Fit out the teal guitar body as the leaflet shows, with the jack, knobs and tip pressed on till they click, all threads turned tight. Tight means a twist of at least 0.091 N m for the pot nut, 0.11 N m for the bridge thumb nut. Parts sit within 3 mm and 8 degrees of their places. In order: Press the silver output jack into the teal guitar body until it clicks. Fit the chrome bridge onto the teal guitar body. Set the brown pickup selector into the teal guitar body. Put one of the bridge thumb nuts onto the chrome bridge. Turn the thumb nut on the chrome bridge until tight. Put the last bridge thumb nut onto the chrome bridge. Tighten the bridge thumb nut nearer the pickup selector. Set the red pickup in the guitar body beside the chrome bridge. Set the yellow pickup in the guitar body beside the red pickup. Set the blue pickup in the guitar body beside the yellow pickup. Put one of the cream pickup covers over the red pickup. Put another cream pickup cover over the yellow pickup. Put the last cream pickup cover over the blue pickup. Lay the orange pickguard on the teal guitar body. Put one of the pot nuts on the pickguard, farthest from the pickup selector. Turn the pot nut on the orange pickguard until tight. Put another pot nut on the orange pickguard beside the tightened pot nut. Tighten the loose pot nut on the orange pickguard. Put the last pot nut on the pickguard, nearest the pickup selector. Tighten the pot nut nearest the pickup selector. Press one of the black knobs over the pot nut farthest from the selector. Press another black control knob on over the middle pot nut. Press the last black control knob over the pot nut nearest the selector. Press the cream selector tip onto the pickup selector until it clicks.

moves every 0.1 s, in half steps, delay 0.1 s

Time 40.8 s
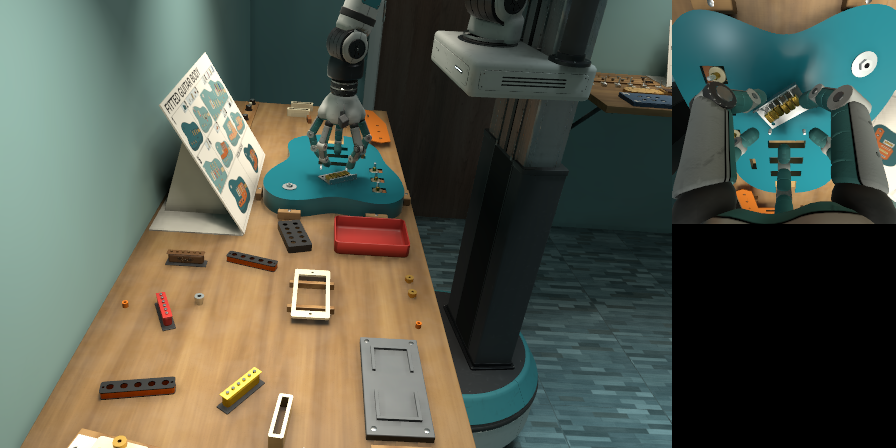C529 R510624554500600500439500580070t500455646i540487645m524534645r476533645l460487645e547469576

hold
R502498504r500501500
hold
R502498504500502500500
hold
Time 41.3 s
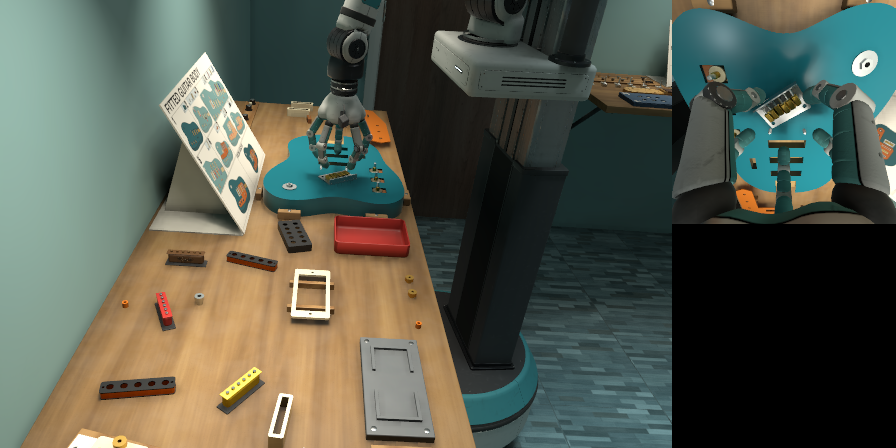C529 R510624554500600500439500580080t500452647i546485646m528539646r472538647l454485646e547469577

R502498504500502500500
hold
R502498504500502500500
hold
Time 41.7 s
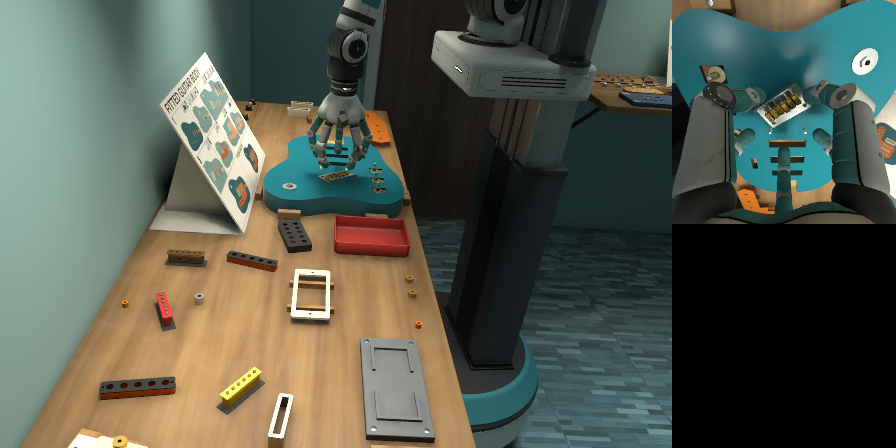C529 R510624554500600500441500581080t500452647i546485646m528539646r472539647l454485646e547469577

R503498501498502501500
hold
hold
hold
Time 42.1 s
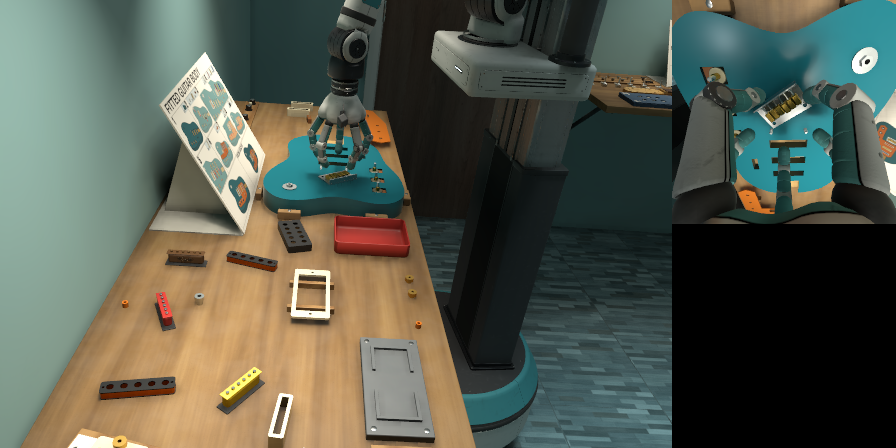C529 R510624554500600500442500581080t500452647i546485646m528539646r472539647l454485646e547468577

hold
R502512504500502500500
R502526504
R501536502
R502538504
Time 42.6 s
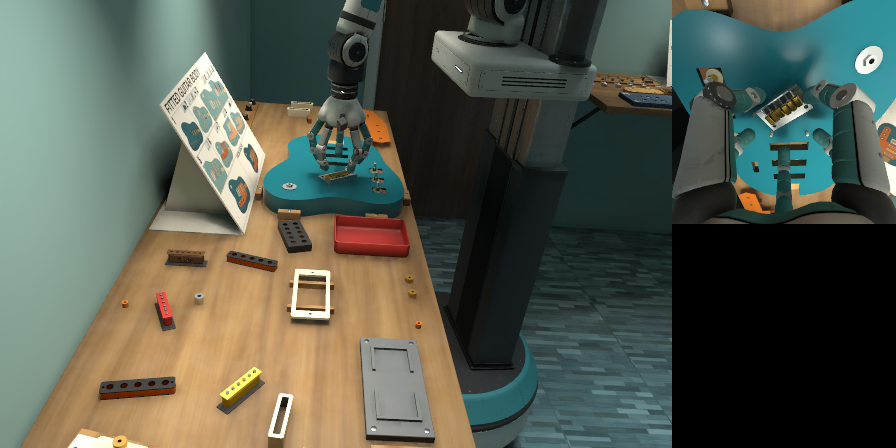C529 R510627554500600500442500582080t500452647i546485646m528539646r472539647l454485646e544472575

R502532504
R501520502
R501508502
hold
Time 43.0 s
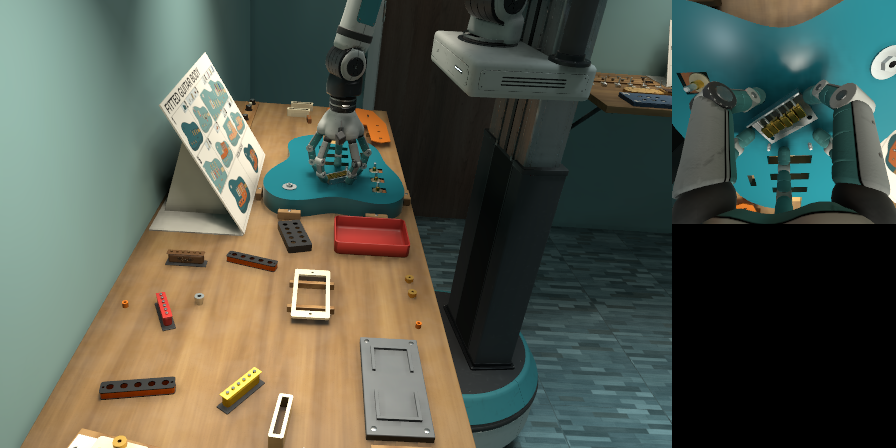C529 R510633554500600500442500582080t500452647i546485646m528539646r472539647l454485646e541475573

R504500503
hold
hold
hold
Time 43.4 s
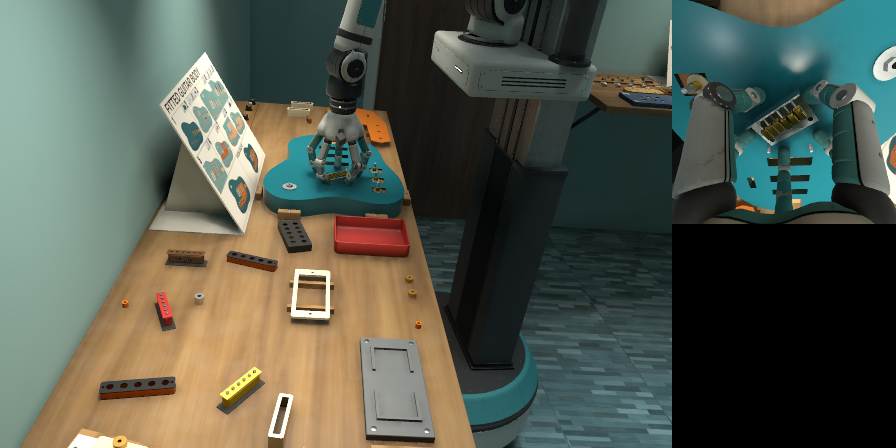C529 R510634554500600500442500582080t500452647i546485646m528539646r472539647l454485646e541476573

Rt500504500i497501500m498497500r502497500l503501500
Rt500505500i495502500m497496500r503496500l504501500
Rt500505500r503496500l504501500
Rt500505500i495501500m497496500r503496500l504501500
Rt500505500i495501500m497496500r503496500l504502500
Rt500505500i495501500r503496500l504502500
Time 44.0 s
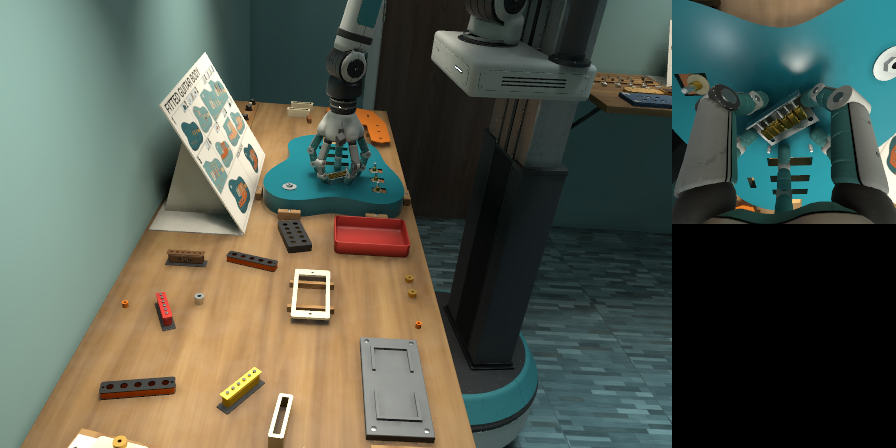C529 R510634554500600500442500582069t500458647i541487647m525535646r475534647l458486646e541476573

Rt500505500i499500500m497496500r503496500l505501500
Rt500505500m497496500r503496500l500499500
Rt500505500r503496500l500499500
Rt500505500i499500500m497496500r503496500l499500500
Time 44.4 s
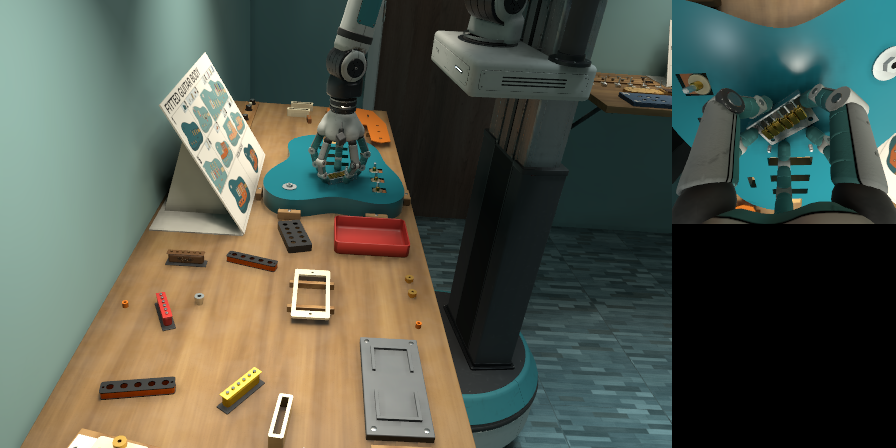C529 R510634554500600500443500582057t500465647i541487647m522530646r479530647l459487647e541475573

Rt500501500r503496500
Rm497496500r501498500
Rt500505498i495502499m498496499r503495498l505502499
Rt500513495i484505495m492488494r509487493l516505495
Rt500519492i474508490m486480488r515479488l526508491
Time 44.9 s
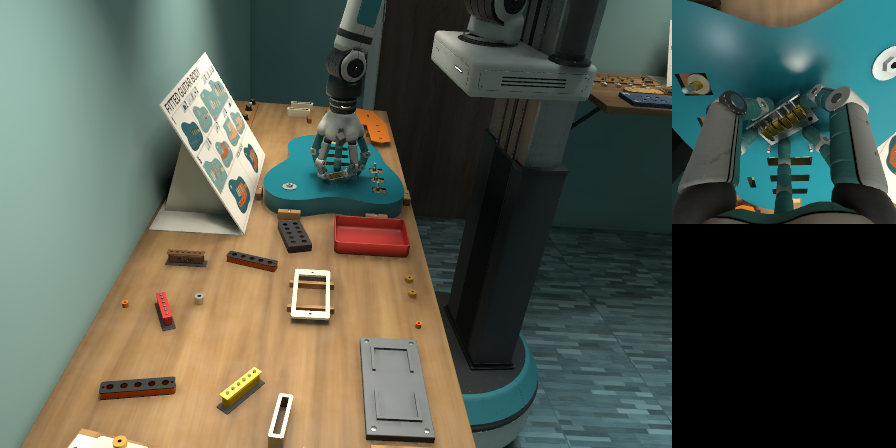C529 R510634554500600500442500582050t500467647i540487647m519527647r481527647l458487647e541475573

Rt500521491i471509488m485477486r515477486l529509489
R501496502
R501490502
R502480504
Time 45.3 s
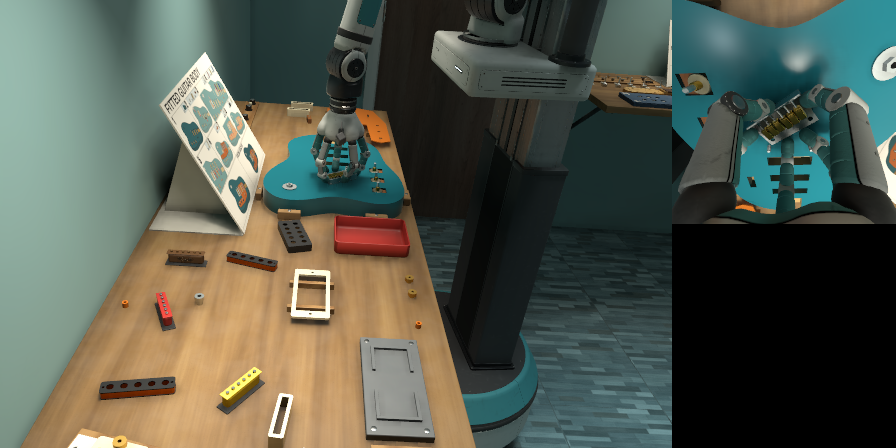C529 R510633554500600500442500582038t500471646i541489647m510519642r488527645l459489647e541475573

R502468504m496489494r505489494
R498462505502510499500
R498464513504526500500
R497476515507540501500
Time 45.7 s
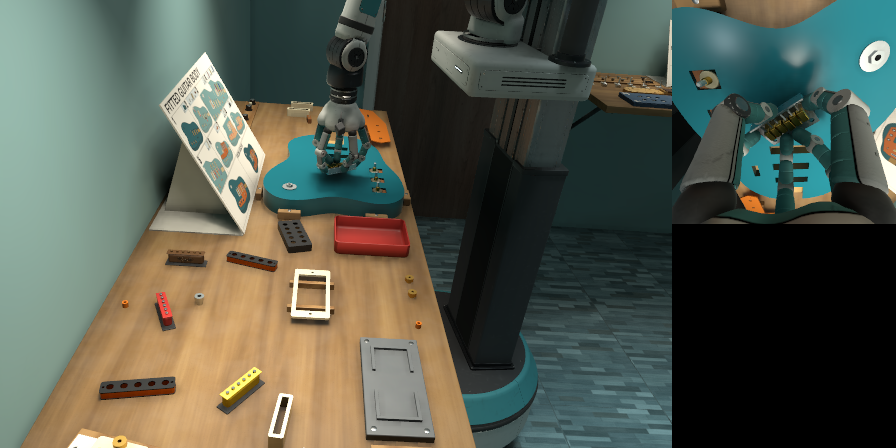C529 R510627556500600501450499586028t500474645i541491647m509518642r492517641l459491646e545470576

R497488515508548502500
R497496515508548502500
R497498515508548502500
R496498514506542503500
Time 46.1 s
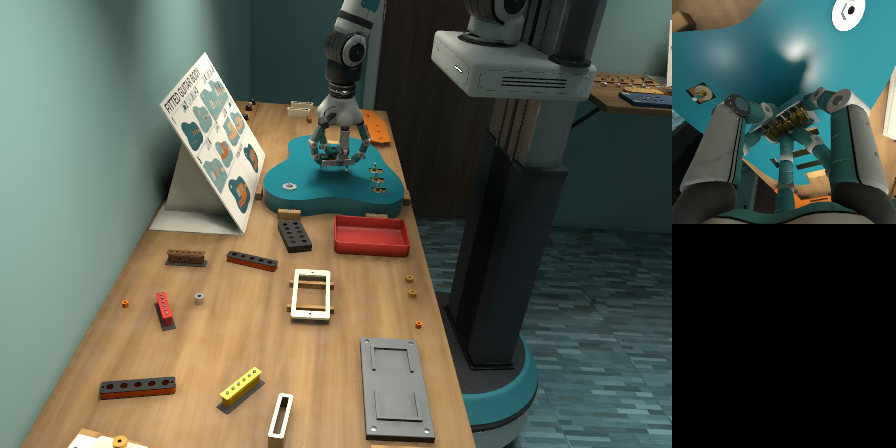C529 R509625558500600507478494597028t500474645i541491647m509518642r492517641l459491646e546470576

R498498513506530503500
R499498510504518503500
R500498504501508502500
hold
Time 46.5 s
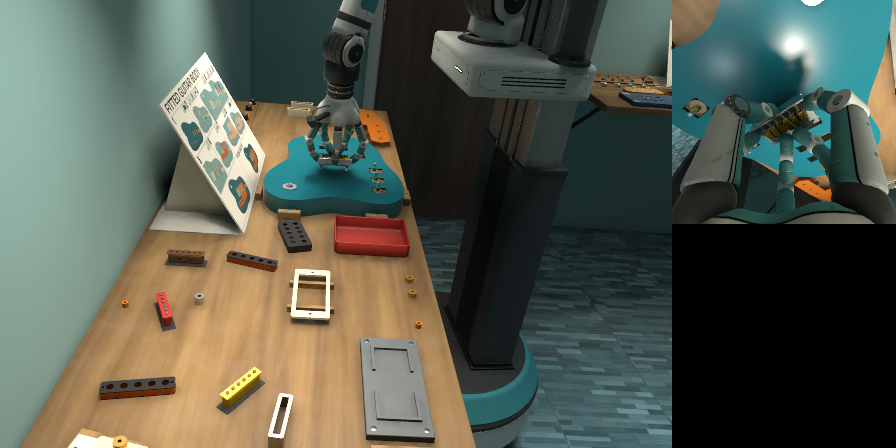C529 R508625560500599510498490599028t500474645i540491647m509518642r492517641l459491646e545470576

hold
R503510501
R503522501503500501500
R501524502
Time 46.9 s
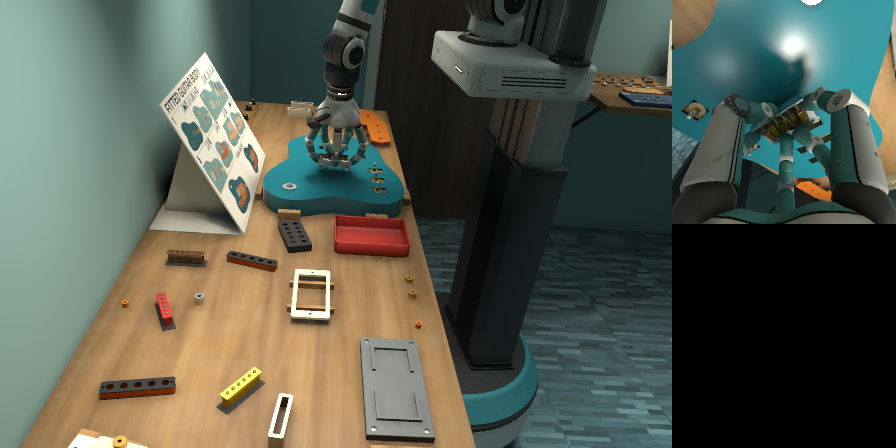C529 R508628560500599511498489599028t500474645i540491647m509518642r492517641l459491646e544472575

R503516501
R504508503
R502504504
R502500504
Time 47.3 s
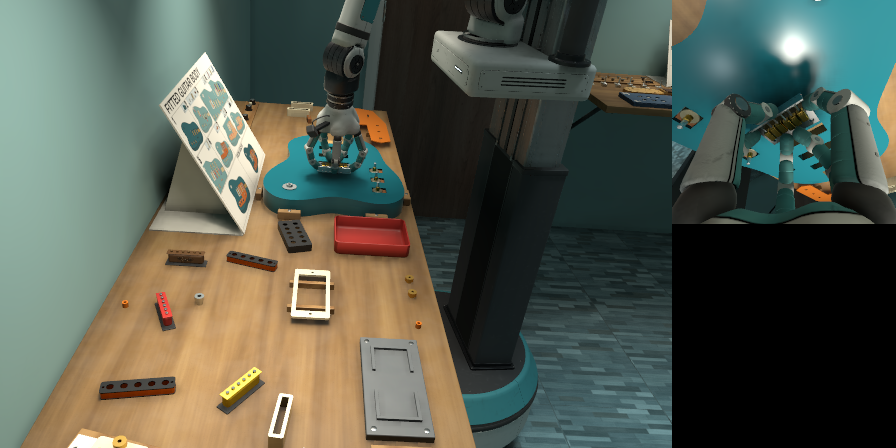C529 R508631560500599511499489599028t500474645i540491647m509518642r492517641l459491646e542474573

R502498504
R502498504
R499498503
R500498500
R500498500
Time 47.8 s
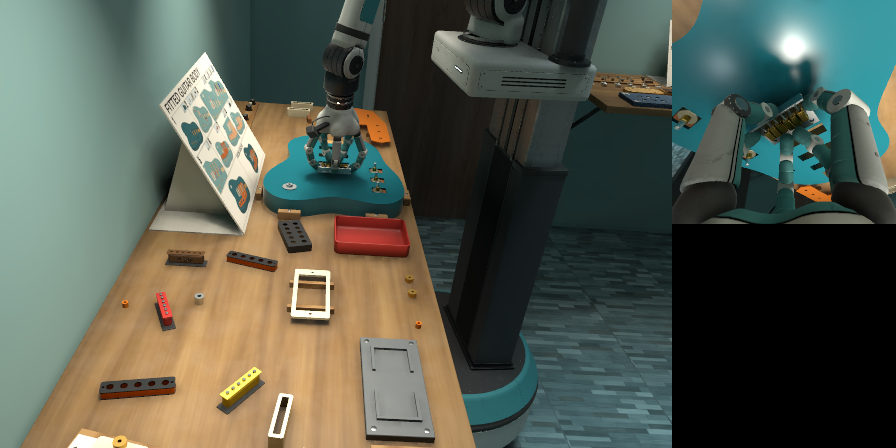C529 R508631560500599511499489599028t500474645i540491647m509518642r492517641l459491646e542474573

R502498499
R503498501
R503500501
R504502503
R501504502
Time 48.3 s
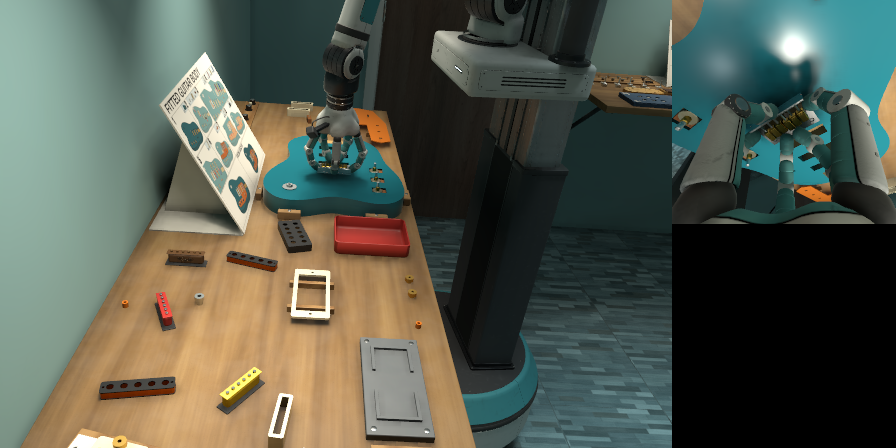C529 R508631560500599511499489599028t500475645i540491647m509518642r492517642l459491646e542475573

R501506502
R501506502
R501504502
hold
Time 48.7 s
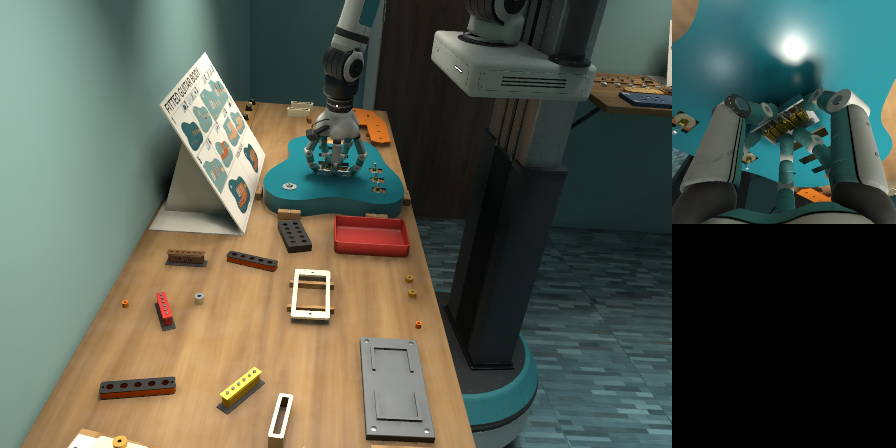C529 R508633560500599511499489599028t500475645i540491647m509518642r492517642l459491646e541476573

hold
R504498503
hold
Rt500513493i472506488m495488493l528505489
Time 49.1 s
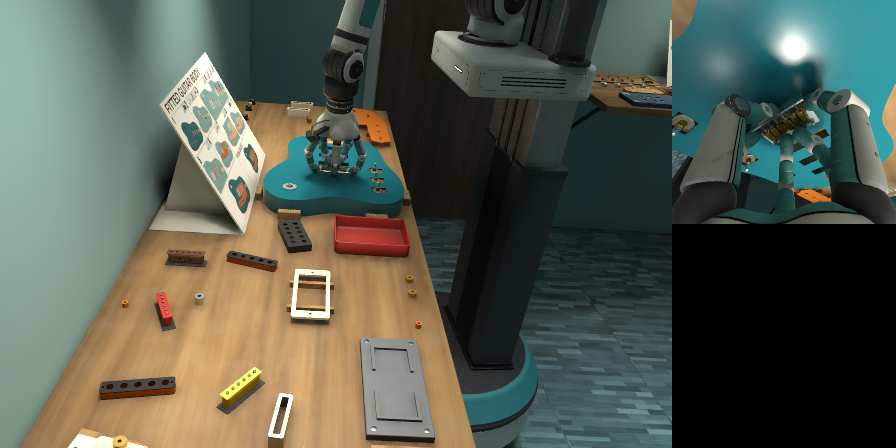C529 R508633560500599511499489599028t500475645i540491647m509518642r492517642l459491646e541476573

R501498502t500505496i479503492m500495497r499496497l521503492
Rt500490500i493499498m510509503r489510503l507499498
Rt500480502i503495500m517518505r482520505l497496500
Rt500478503i505495500m517520505r480521505l496495500
Rt500487501i505494500m511513502r488513502l496494500
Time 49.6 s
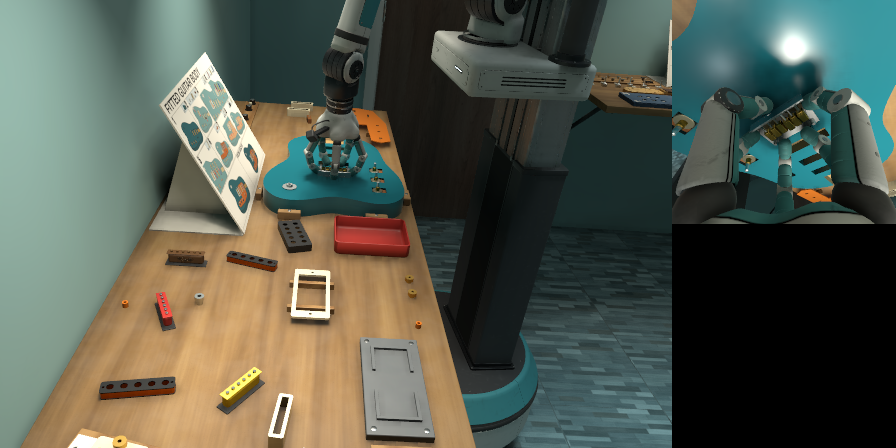C529 R508633560500599511498489599065t500460646i542489646m523533646r477533646l457489646e541476573

Rt500491501i505495500r495505501l497495500
Rt500494501i502497500l498495500
R501498502t500494501i500499500
R501482502i499501500
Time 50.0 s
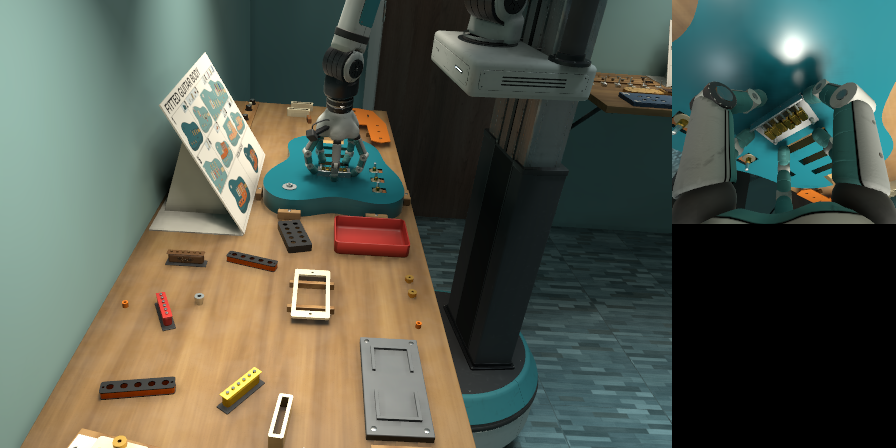C529 R508633560499599511498489599079t500453646i546484646m528538646r472538647l453484646e541476573

R503466501t500495501
R503456501t500501500i499501500l501500500
R502458504t500503500l502502500
R502474504l502503500
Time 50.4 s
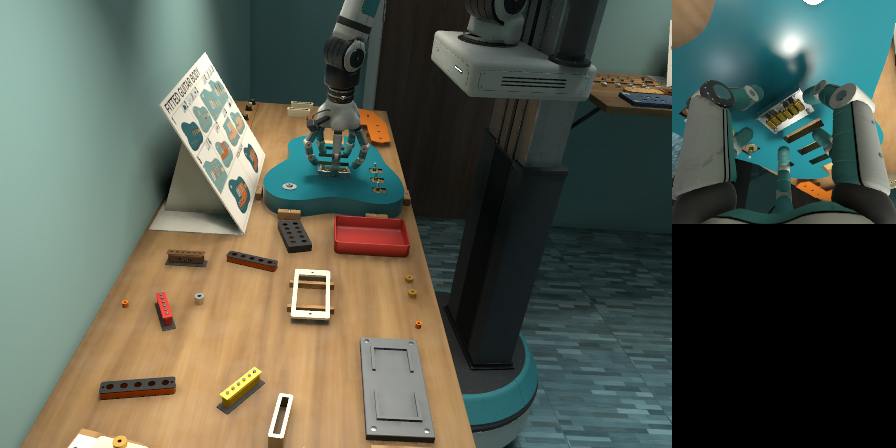C529 R508625560499599511498489599080t500451647i545485646m528538646r472538647l454483646e546470575

Rt500502500
hold
hold
hold
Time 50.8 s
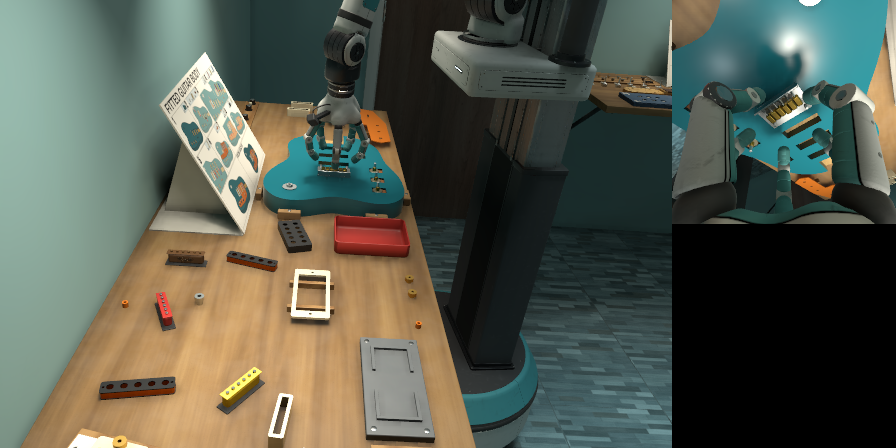C529 R508624560500599511499489599079t500452647i545485646m528538646r472538647l455485646e546470576

Rt500494502i509497502m503505502r497505502l490497502
Rt500481503i528491502m511516503r489516503l469490501
Rt500469502i547485496m518526502r482525502l450484494
Rt500465498i555482483m519525499r481525499l444482481
Rt500478497i540487481m515520497r485520497l462488482
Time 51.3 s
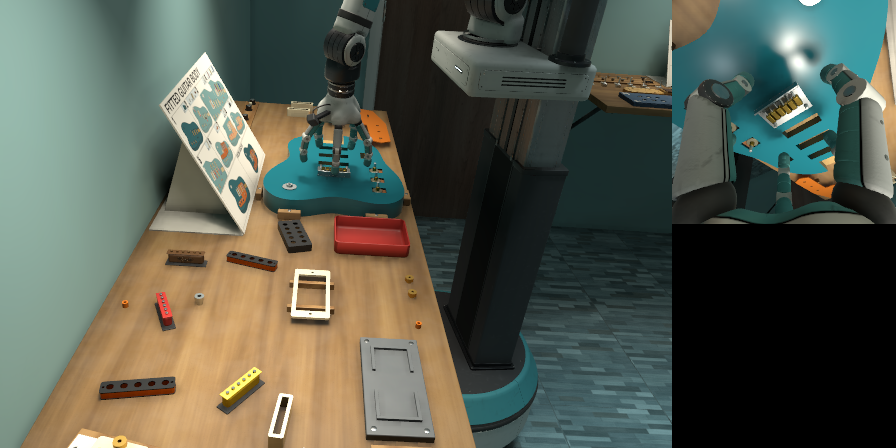C529 R508624560500599511499489599138t500421650i591471644m545562650r455561650l407470643e546470576

Rt500488497i520493486m508511497r492511497l483495489
Ri509497492l493498494
Rt500498499r499502499l497499497
R502498504t500506500m499499500r501500500
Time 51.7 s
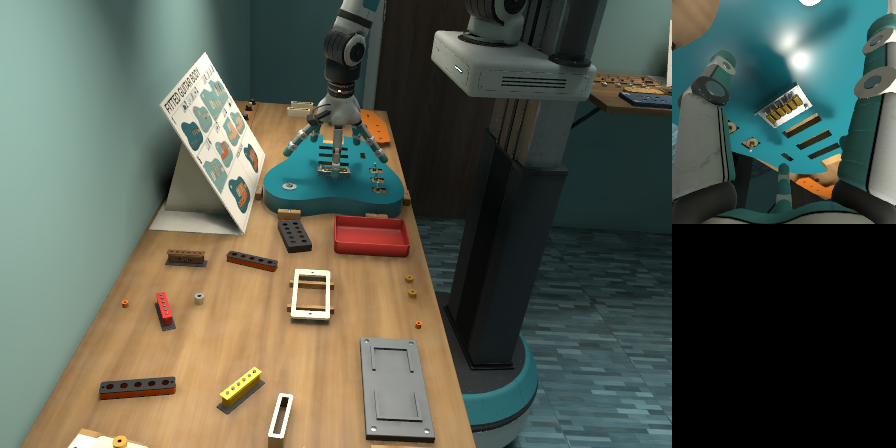C529 R508624560500599511499489599159t500410647i611464630m553572647r447572647l389464631e546470576

R500498513t500510500m497496500r503496500
R498498526t500512500m495494500r505494500
R494498544500506500500t500510499m495492499r505492499
R493498558498510501500t500507500m494492499r506492499
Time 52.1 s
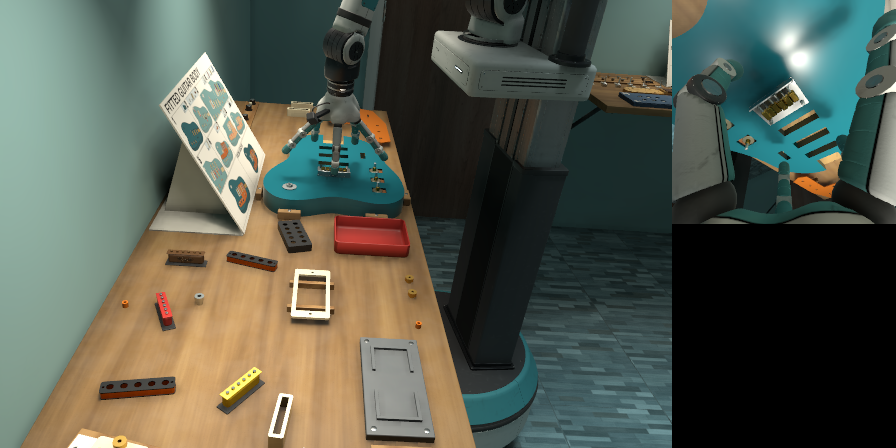C529 R508624564500599511499489599147t500422647i613463629m548567647r452567647l387464629e546470577

R492498573497516504500t500505500m494492499r506492499
R491498583498520505500t500504500m494492500r506492500
R492498589498524505500t500505500m494491500r506492500
R491498592498528505500t500506500m494491500r506491500
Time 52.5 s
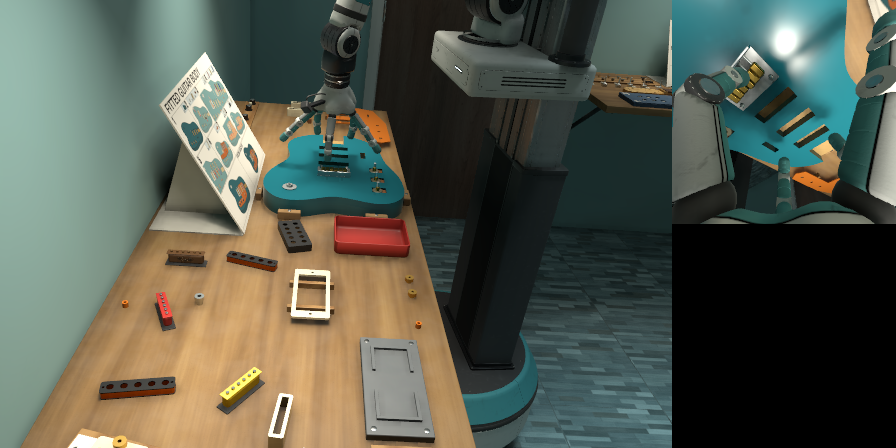C529 R506624579499600510512490599125t500429647i613463629m541557646r459557647l387464629e544468585

R491498592498530505500t500507500m493491500r507491500
R488498591498532505500t500507500m493491500r507491500
R488498591498532505500t500507500m493491500r507490500
R489498593496534505500t500508500m493490500r507490500
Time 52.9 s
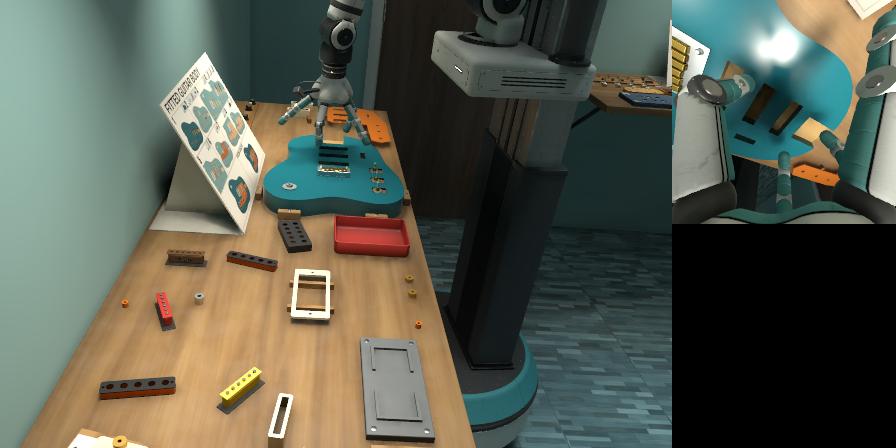C529 R503624601497600508537494593099t500438647i613463629m532544646r468544647l387464629e541467600

R491498592496536505500t500508500m493490500r507490500
R489498593497536506500t500508500m493491500r507491500
R491498592497536506500t500509500m493491500r507491500
R491498592497538506500t500510500m493491500r507491500
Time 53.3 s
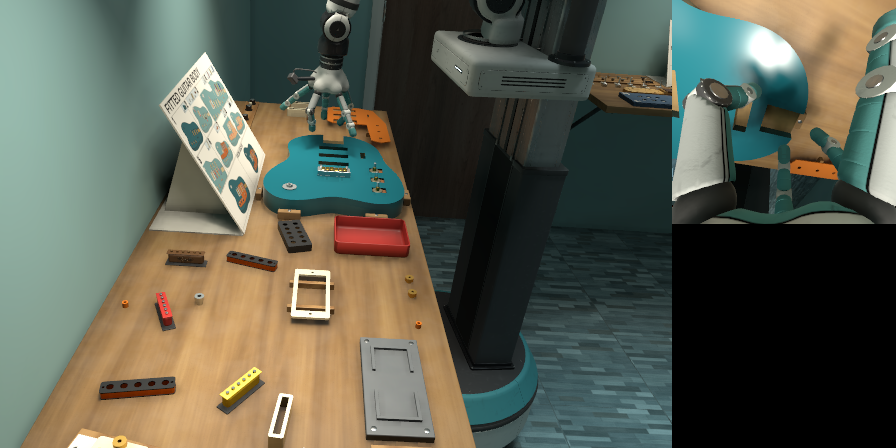C529 R500624618495600505558498582076t500447647i613463629m525534646r475534647l387464629e541467609

R488498591496538505500t500511500m493491500r507490500
R488498591496538505500t500511500m493490500r507490500
R490498590496536505500t500511500m493490500r507490500
R490498590497534504500t500511500m497496500r503495500
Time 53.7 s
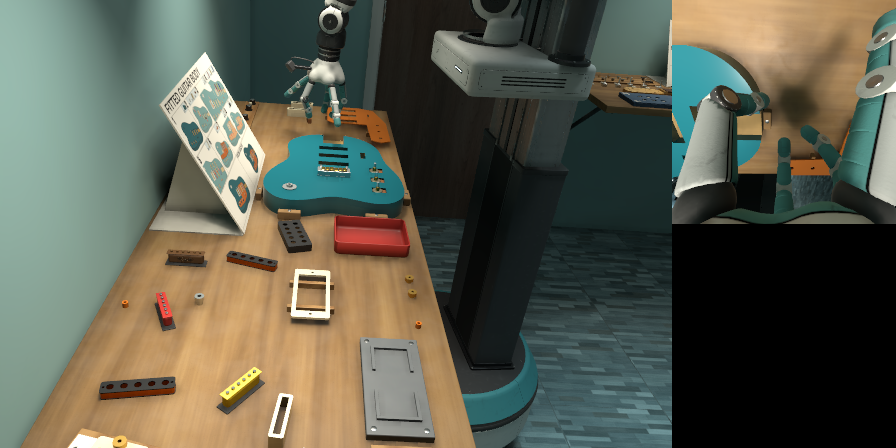C529 R497624639493600503580504560045t500463647i613463629m516522647r484522647l387464629e542469624

R490498590496534502500t500511500m497496500r503496500
R490498590495534503500t500511500
R490500590496532505500t500503498i499500501m498496498r503496498l501500500
R490502590497528504500t500511494i496501504m493489494r507490494l504501504
